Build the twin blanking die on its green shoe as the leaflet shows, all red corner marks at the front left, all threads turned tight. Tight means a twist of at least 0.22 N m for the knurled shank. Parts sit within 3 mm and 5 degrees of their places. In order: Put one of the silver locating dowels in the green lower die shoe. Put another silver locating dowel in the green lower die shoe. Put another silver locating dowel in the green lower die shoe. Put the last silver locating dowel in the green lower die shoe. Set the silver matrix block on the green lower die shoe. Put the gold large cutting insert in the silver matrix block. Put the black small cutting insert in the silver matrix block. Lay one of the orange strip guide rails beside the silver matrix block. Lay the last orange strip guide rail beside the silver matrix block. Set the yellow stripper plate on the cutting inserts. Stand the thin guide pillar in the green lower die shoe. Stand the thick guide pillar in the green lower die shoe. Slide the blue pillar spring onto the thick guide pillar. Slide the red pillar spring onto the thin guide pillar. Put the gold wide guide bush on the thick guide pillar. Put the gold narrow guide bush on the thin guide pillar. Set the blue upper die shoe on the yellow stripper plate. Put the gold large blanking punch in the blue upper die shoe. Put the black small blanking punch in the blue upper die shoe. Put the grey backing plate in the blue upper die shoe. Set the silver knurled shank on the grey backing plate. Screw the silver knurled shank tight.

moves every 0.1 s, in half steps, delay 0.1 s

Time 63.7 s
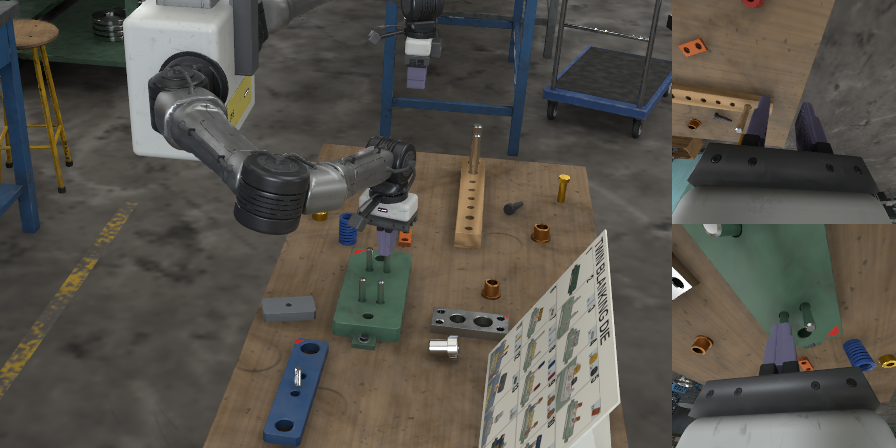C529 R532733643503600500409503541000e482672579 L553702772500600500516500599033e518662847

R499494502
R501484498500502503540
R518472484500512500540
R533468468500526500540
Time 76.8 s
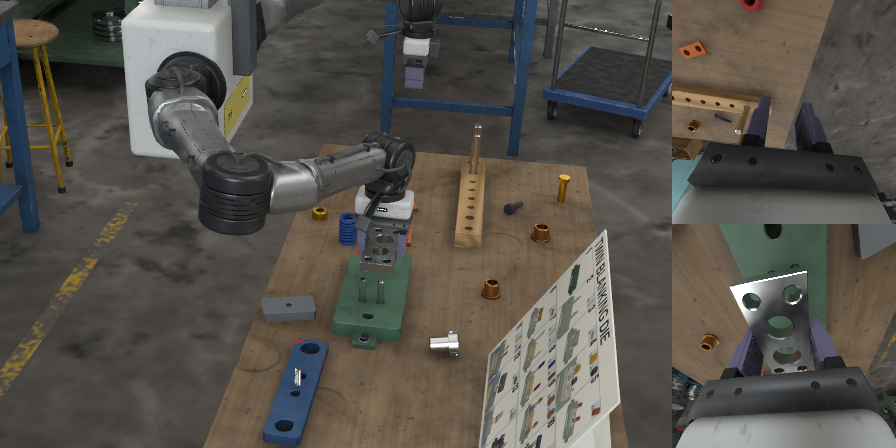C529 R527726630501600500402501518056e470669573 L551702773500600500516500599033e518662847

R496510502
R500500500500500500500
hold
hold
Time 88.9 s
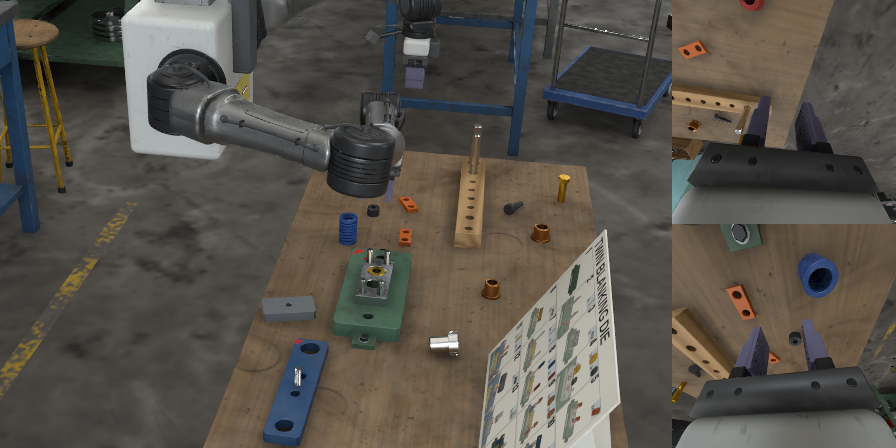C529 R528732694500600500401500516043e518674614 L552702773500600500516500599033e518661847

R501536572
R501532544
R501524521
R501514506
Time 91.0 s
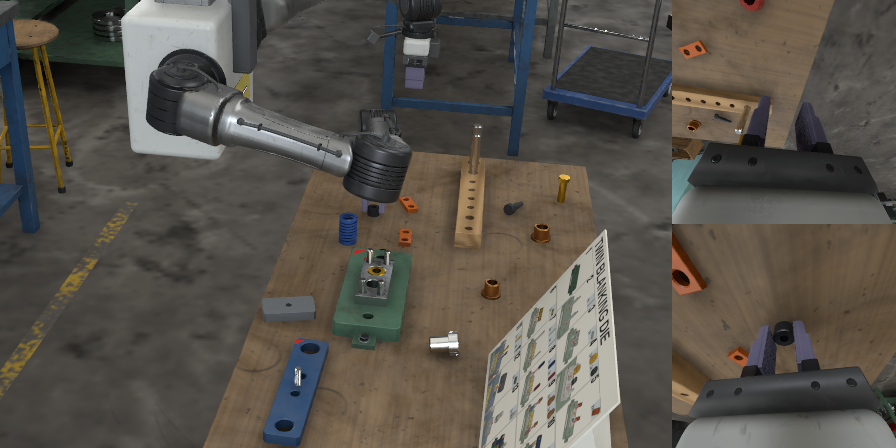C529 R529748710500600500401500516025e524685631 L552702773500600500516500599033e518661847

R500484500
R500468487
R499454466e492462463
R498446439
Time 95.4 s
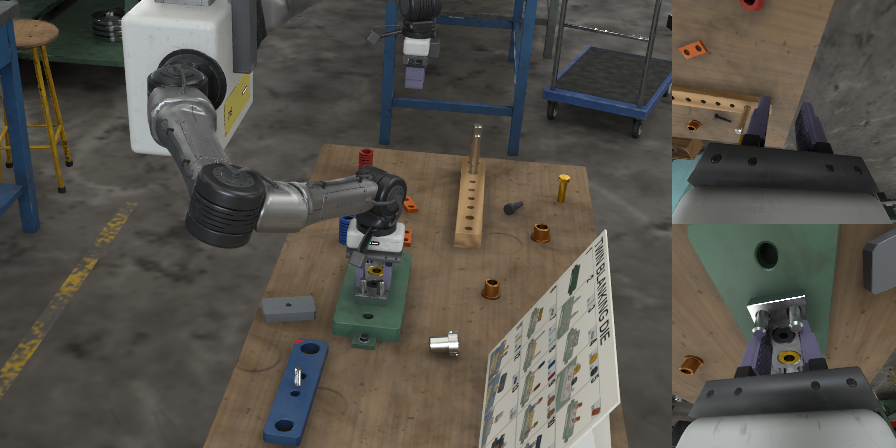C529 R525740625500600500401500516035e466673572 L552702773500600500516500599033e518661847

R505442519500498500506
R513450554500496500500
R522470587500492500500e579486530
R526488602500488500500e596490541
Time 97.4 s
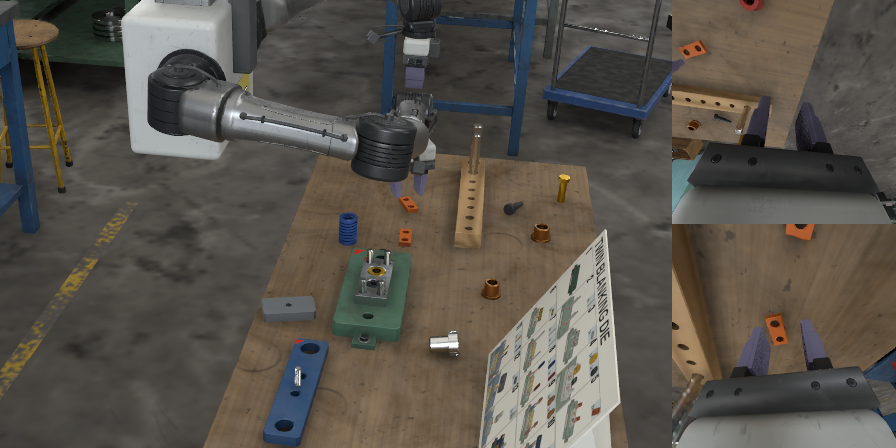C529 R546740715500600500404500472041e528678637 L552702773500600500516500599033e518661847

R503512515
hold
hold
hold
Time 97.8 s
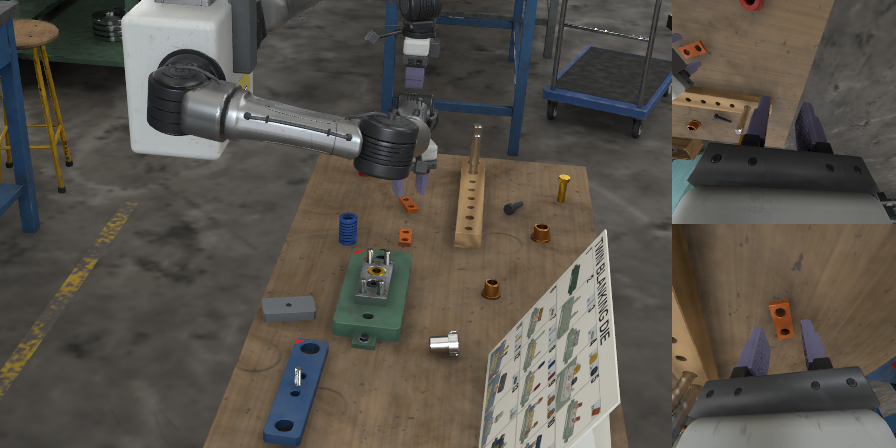C529 R547743720500600500404500472041e528680642 L552702773500600500516500599033e518661847

R503520500
R504538501501502498500
R503542500
R500530500
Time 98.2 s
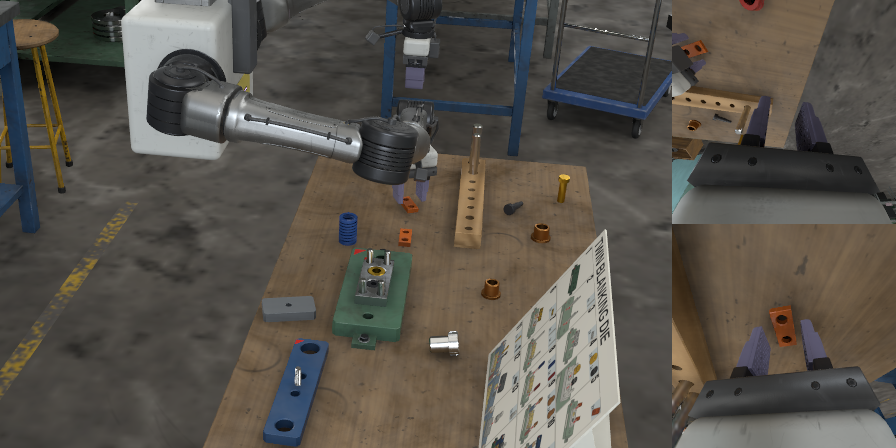C529 R548748720500600500404500472041e528683643 L552702773500600500516500599033e518661847

R500516500
hold
hold
R500500500500500500460
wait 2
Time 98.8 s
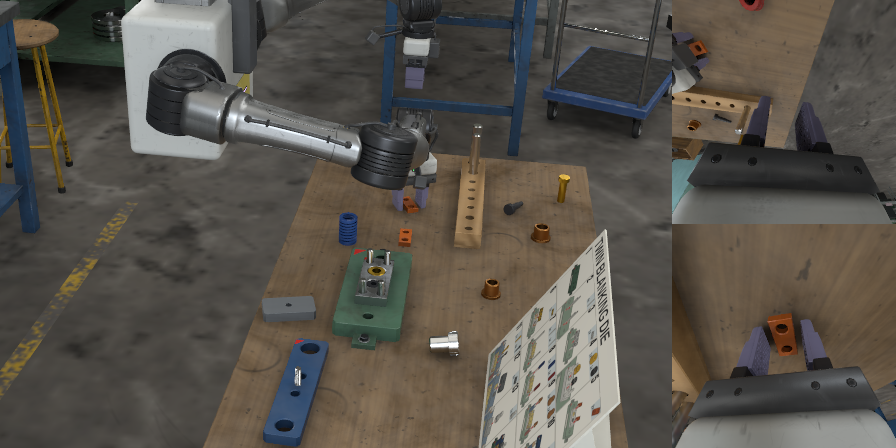C529 R548751720500600500404501472041e528685643 L552702773500600500516500599033e518661847

hold
hold
hold
R500498500
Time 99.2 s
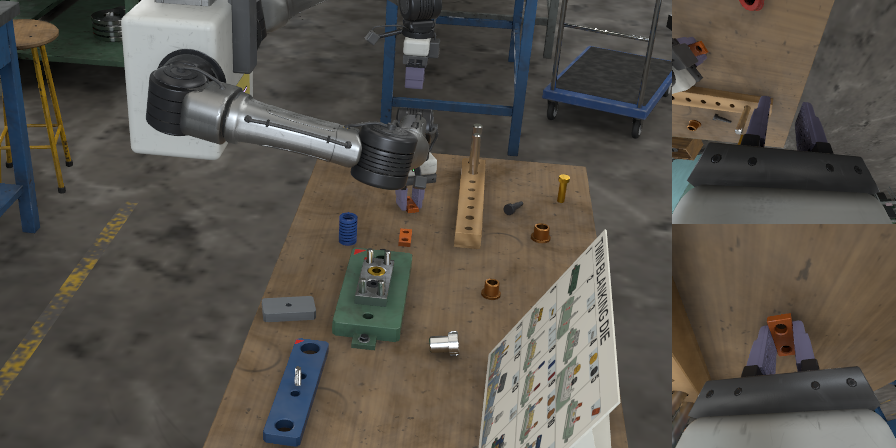C529 R548751720500600500404501472024e528685643 L552702773500600500516500599033e518661847

R500488500
R499476494500498500500
R494464469500492500500
R485458442500484500500e489466440
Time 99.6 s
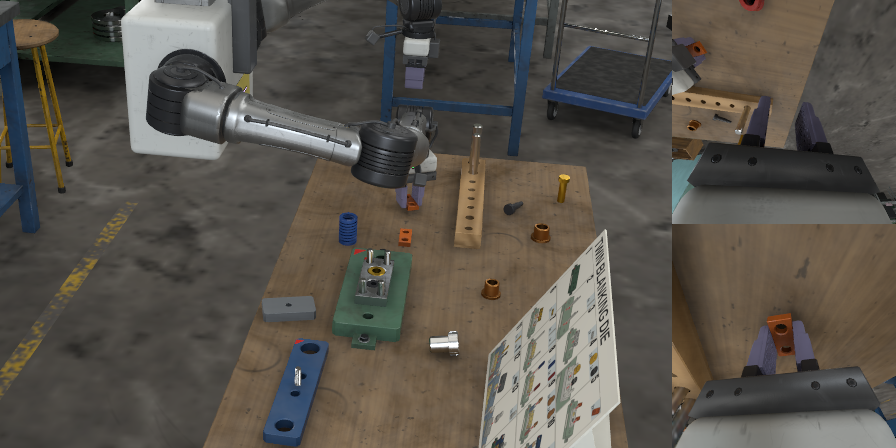C529 R548748720500600500404501472024e528684642 L552702773500600500516500599033e518661847

R480462423500474500500e484462428
R478470418499466502500
R479474421499462502500
R479474424500462500500
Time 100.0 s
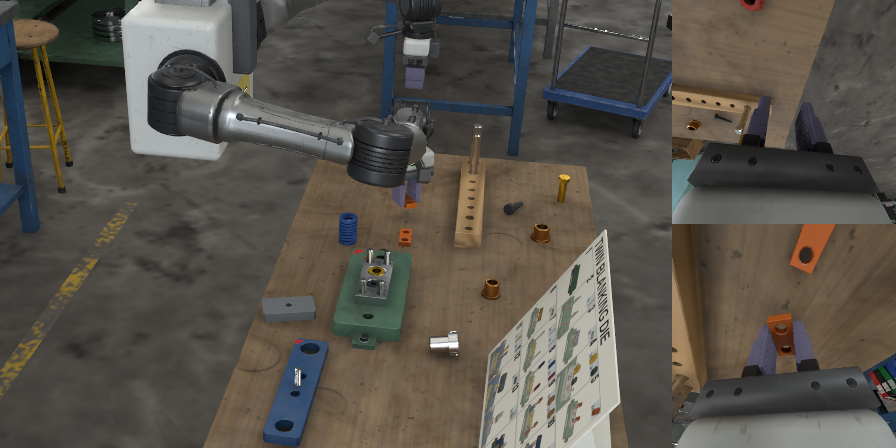C529 R544741706500600500410501456024e525677628 L552702773500600500516500599033e518662847

R480478423500462500500
R480480420500462500500
R479482421499462502500
R479482421499462502500
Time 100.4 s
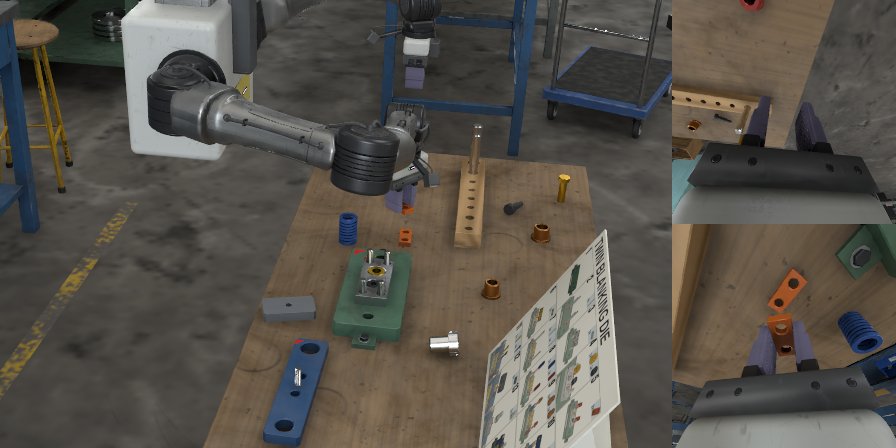C529 R540736689501600501426501433024e517673612 L552702773500600500516500599033e518662847

R480482423498462499500e451476433
R480482423498462499500e446476436
R480482420500460500500e440478437
R480484420499460502500
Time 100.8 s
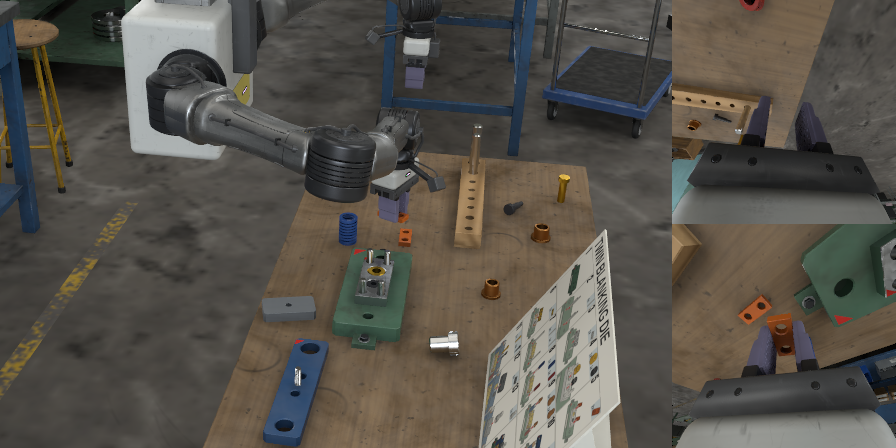C529 R536732673501600500448501415024e507669598 L552702773500600500516500599033e518661847

R480486420500462500500
R477488420500462500500
R477490420500468500500
R480494425499478502500
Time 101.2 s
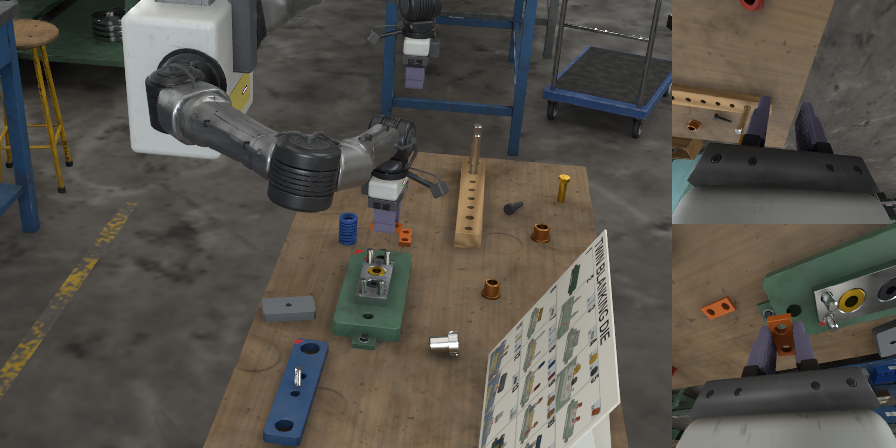C529 R531729656501600501473501404024e492667586 L552702773500600500516500599033e518661847

R487500443499488502500
R492504465
R496504486
hold
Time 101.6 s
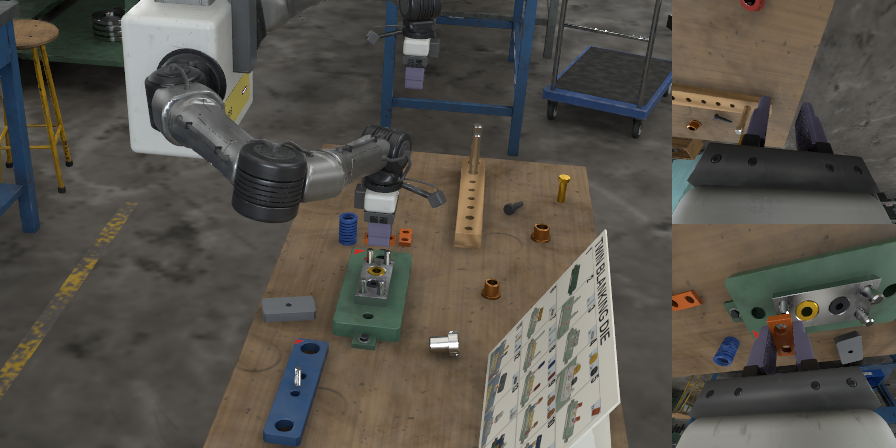C529 R528729644500600500484500401024e481667579 L552702773500600500516500599033e518661847

hold
hold
R503512500
R504522501498498499500
R503522503
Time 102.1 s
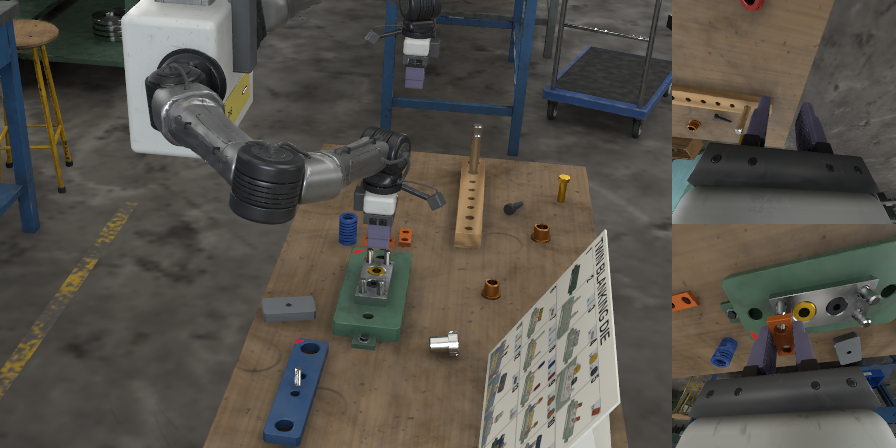C529 R528730643500600500484500401024e481667579 L552702773500600500516500599033e518661847

R502516501
R501520498
R501528498
R503530500
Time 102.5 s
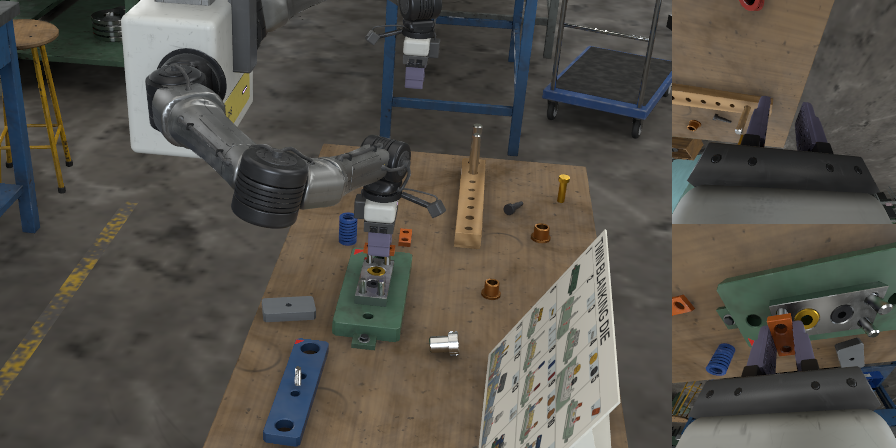C529 R528734644500600500485500401024e482669579 L552702773500600500516500599033e518661847

R503522500
R501512498
hold
hold
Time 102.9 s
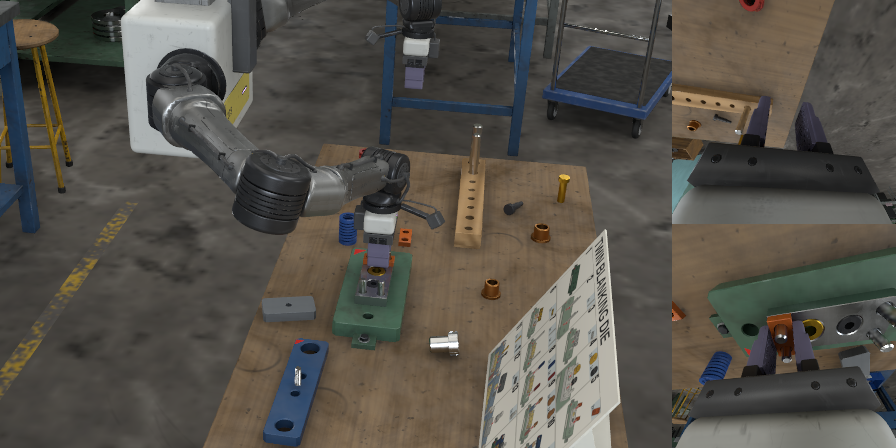C529 R528739644500600500485500401024e483672579 L551702773500600500516500599033e518661847

hold
R502502501501500498510
R502502501501500498508
hold
hold
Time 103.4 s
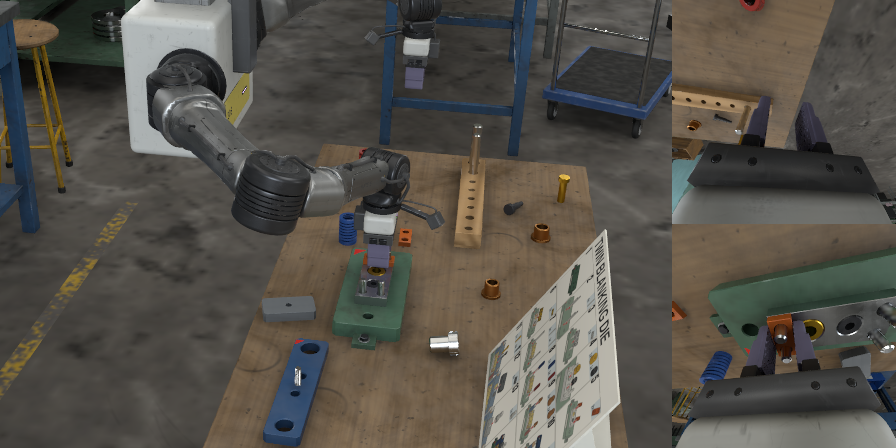C529 R529739644500600500485500401030e483672579 L552702773500600500516500599033e518661847

R500500500
hold
R498484499e500486500 L507502495
R500460500 L520506485
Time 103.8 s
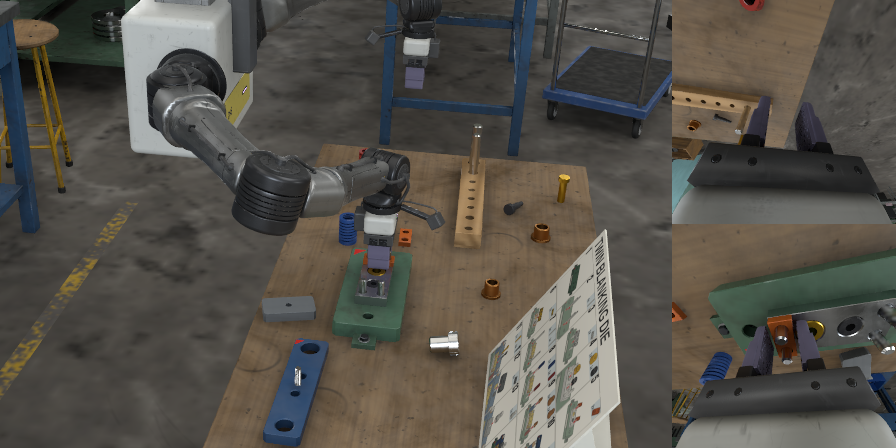C529 R529739644501600500485500401032e483672579 L552702773500600500516500599033e518661847

R507444513500500500540 L534512471
R517446539 L549518458
R526462567 L563522450
R532486585500498500500 L572524445
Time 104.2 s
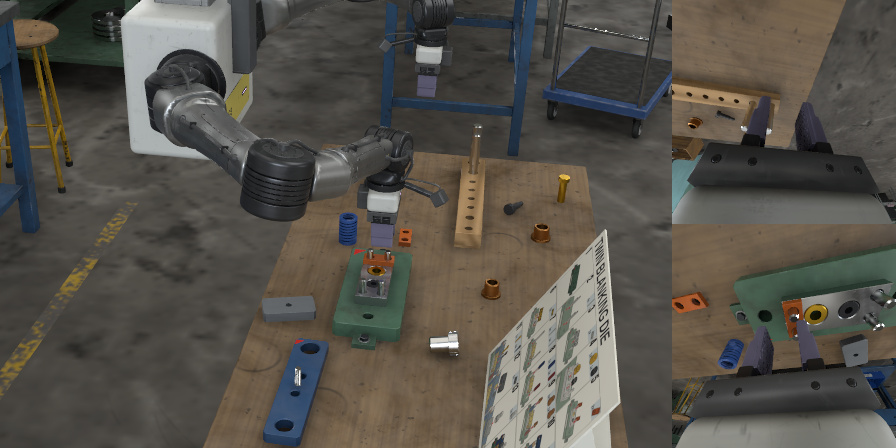C529 R530729649501600500485500401032e485667581 L560705766499600500516500599033e524662841

R534506592e586498566 L573526441
R533518590500498500500 L572526439e549506429
R532526587 L568524444e543502430
R532534587500498500500 L564520449
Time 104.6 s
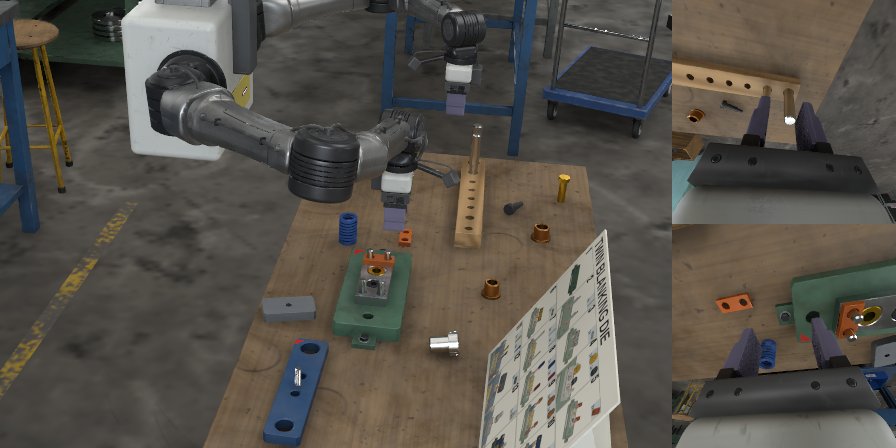C529 R537730668501600500486500401067e502666593 L575710754499600500516500599033e535664827

R529540579 L550518460
R523542564 L533512472
R515542542 L518508484
R508536522 L508504493
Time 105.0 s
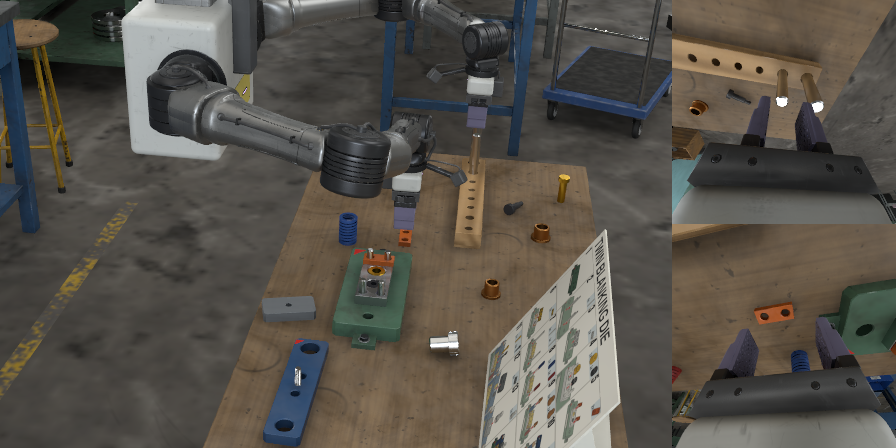C529 R543739683500600500487500401072e514672608 L584714746499600500515500599033e541665816

R504522508
R500510503
R500502500
hold
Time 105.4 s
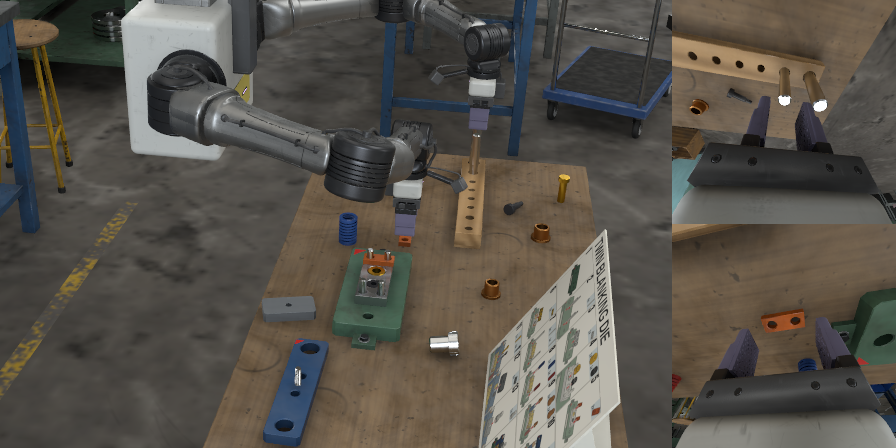C529 R544743685500600500487500401072e516675611 L585714746500600500516500599033e541666815

hold
R500520500500498500500
R502538501
R502542501502498501500
R502530501502498501460
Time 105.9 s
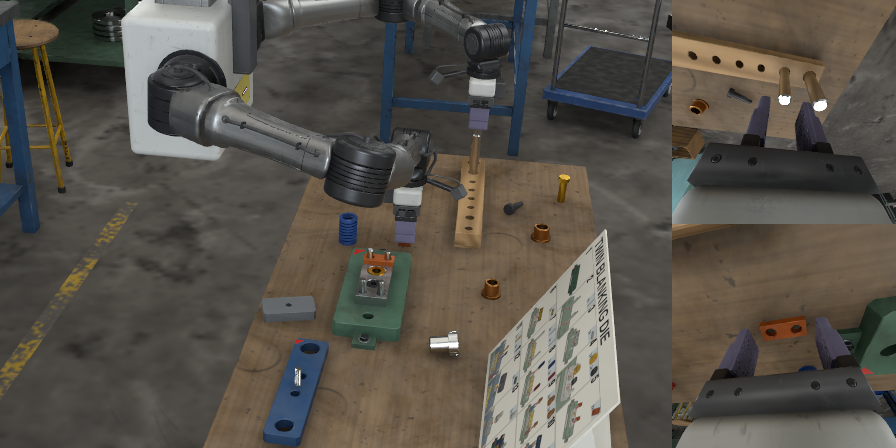C529 R544748685500600500488500401072e516677611 L585714746500600500516500599033e541666815

R501516498500500500460
R498506499500500500460
hold
R500500500500500500460
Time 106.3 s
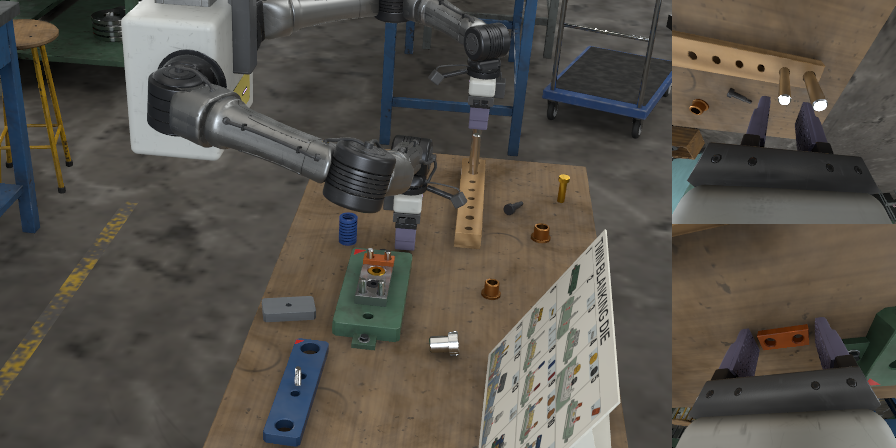C529 R544751685500600501488501401066e516680612 L585714746500600500516500599033e541666815

R500500500500500500460
R500500500500500500490
R500500500500500500490
R500498500500500500490
R500488500
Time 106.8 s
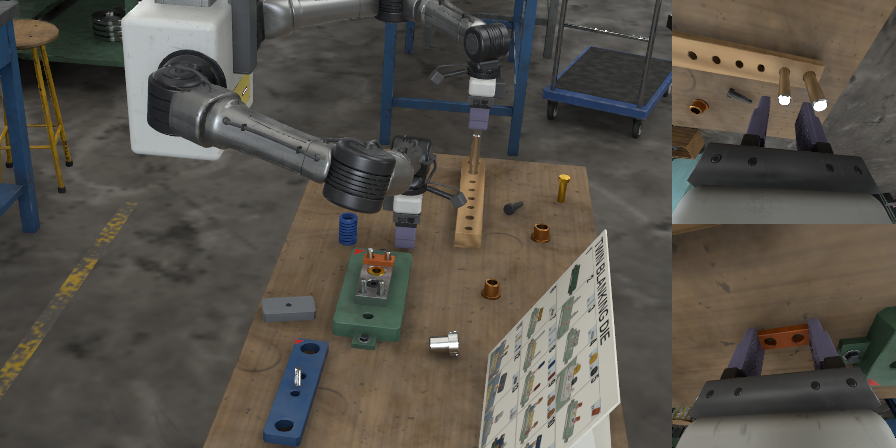C529 R544751685500600501488501401056e516680612 L585714746500600500516500599033e541666815

R500472497500502500500
R497450482500512500500
R490432464500526500500e477454461
R483430438500546500500
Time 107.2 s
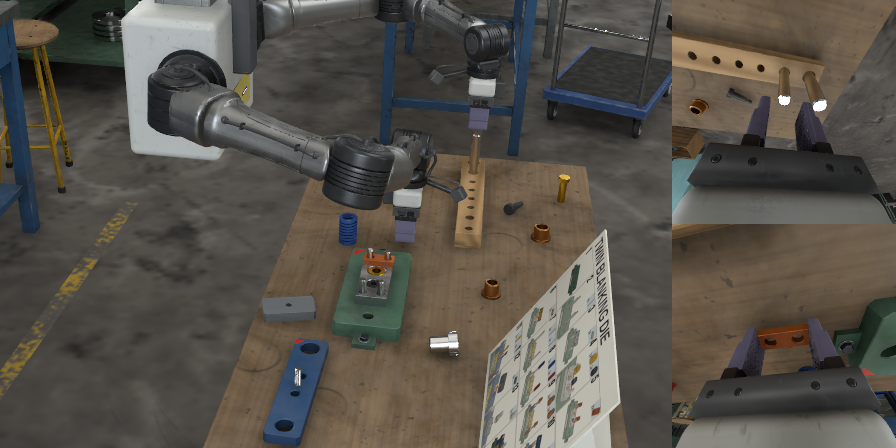C529 R544745684500600501485501401056e515677610 L585714746500600500516500599033e541666815

R477438417500564500500
R471452405499574502500
R469460401499576502500
R470466399499576502500
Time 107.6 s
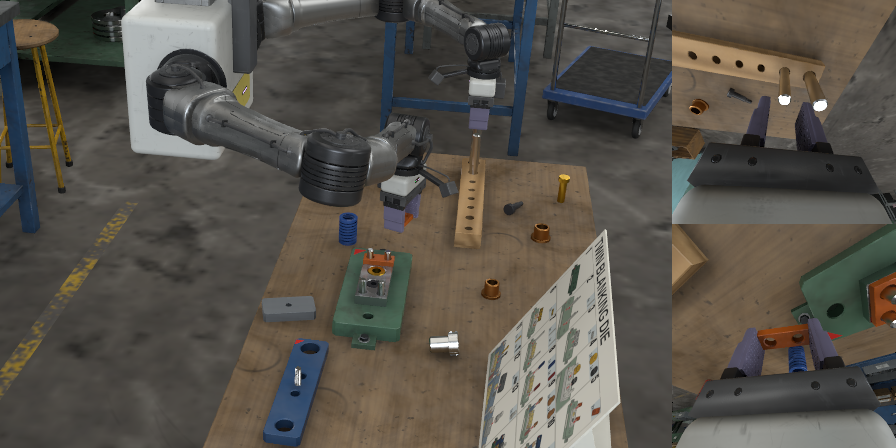C529 R539732668501600501446501416056e504669596 L585714746500600500516500599033e541665815

R470472397500576500500e410486433
R470478397500576500500e406488438
R469482395500576500500e403492445
R470488394499576502500e402498450
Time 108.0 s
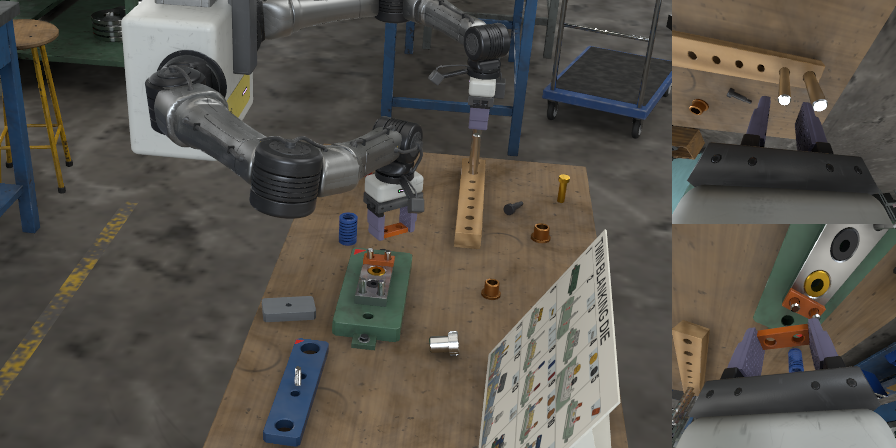C529 R533726646501600500410501457056e485667581 L585714746500600500516500599033e541666815

R469496395499572502500e403506458
R473506406500556500500e413504468
R477518420500538500500 L500504500
R486518448500520500500
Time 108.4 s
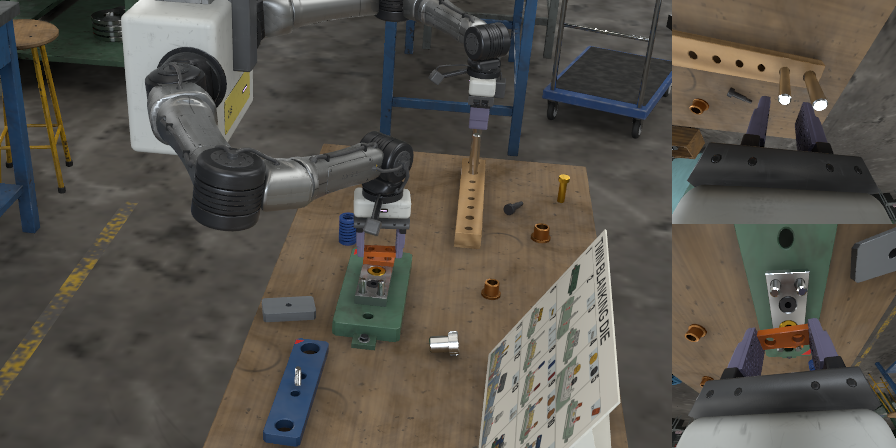C529 R527725625500600500400500506056e465667572 L585714746500600500516500599033e541665815

R493520474500508500500
R498514493
hold
hold
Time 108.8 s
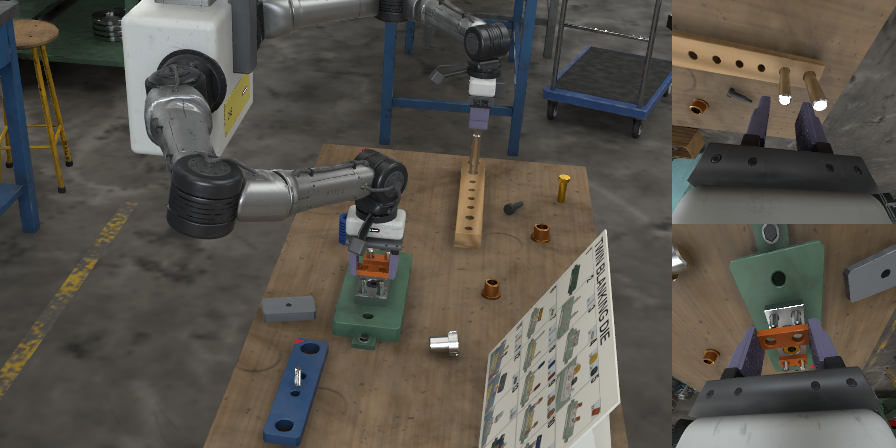C529 R524729618500600501401500515056e459669570 L585714746500600500516500599033e541665815

R500512500
R500522500499502502500
R499524502
R499518502500500500500
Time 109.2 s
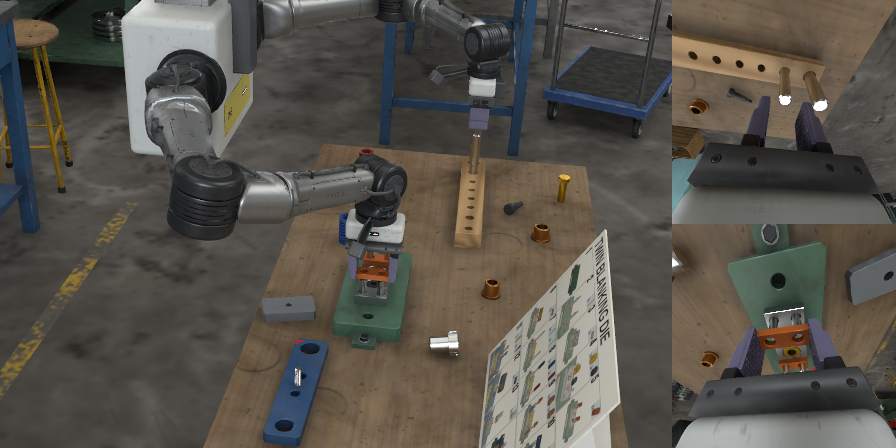C529 R524731617500600500401500516056e460670570 L585714746500600500516500599033e541665815

R500520500
R501526498
R501528498
R501522498
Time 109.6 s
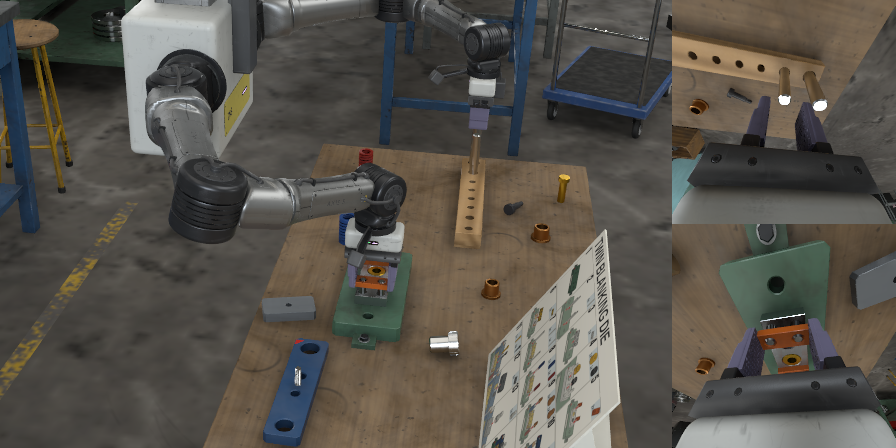C529 R524736618500600500401500516056e460671570 L585714746500600500516500599033e541665815

R500512497
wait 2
R500502497500500500510
R501502498500500500509
hold
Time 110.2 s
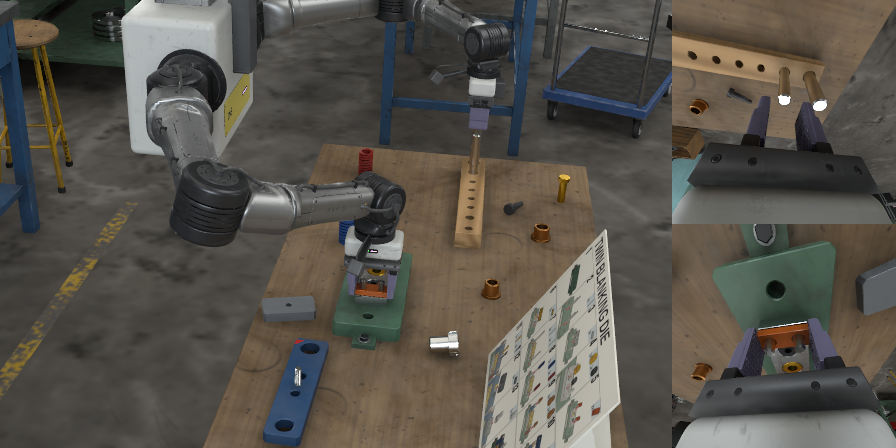C529 R524739618500600500401500516056e461672571 L585714746500600500516500599033e541665815

hold
hold
hold
R499484502
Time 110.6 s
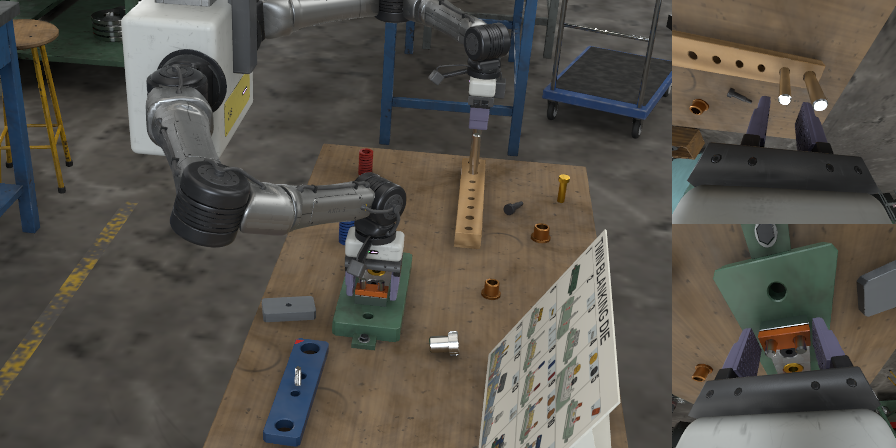C529 R524740618500600500401500516065e461672571 L585714746500600500516500599033e541666815

R500458500
R496450476498500499507
R487466436
R478486406
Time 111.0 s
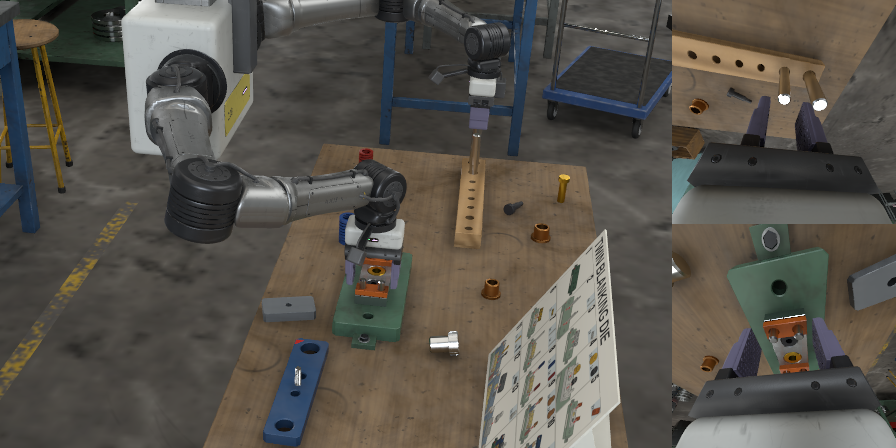C529 R524732615500600500401500516065e458670570 L585714746500600500516500599033e541665815

R475498393502502501500
R477506392
R478508393500504500500
R478508393
